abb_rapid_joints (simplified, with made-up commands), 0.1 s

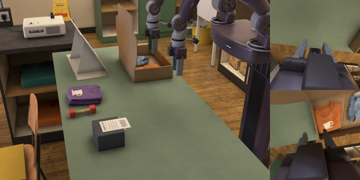R joints 2 31 17 104 -1 28 -1, 443 -204 190, 0 -1 -100, 0 -100 1, 55. L joints -17 36 5 116 -1 23 17, 410 85 189, 1 1 -100, -2 -100 -1, 56. Torso joints 817. Base. Camera 912 1387 815, -20 -86 -47, -97 23 -1
T_ROB_R: MoveAbsJ [2.0,31.2,16.5,104.0,-0.7,28.2,-1.2], v10, fine, tool0;
T_ROB_R: g_MoveTo 55.5;
T_ROB_L: MoveAbsJ [-16.8,35.6,4.9,116.0,-1.2,23.3,16.8], v10, fine, tool0;
T_ROB_L: g_MoveTo 55.7;
Set_torso [816.9];
Set_base [0.0,0.0,0.0];

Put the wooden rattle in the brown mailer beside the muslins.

T_ROB_R: MoveAbsJ [2.1,31.3,16.5,104.0,-0.6,28.2,-1.3], v300, fine, tool0;
T_ROB_L: MoveAbsJ [-16.9,35.6,4.9,115.9,-1.2,23.4,16.9], v300, fine, tool0;
Set_base [1.8,57.7,0.0];
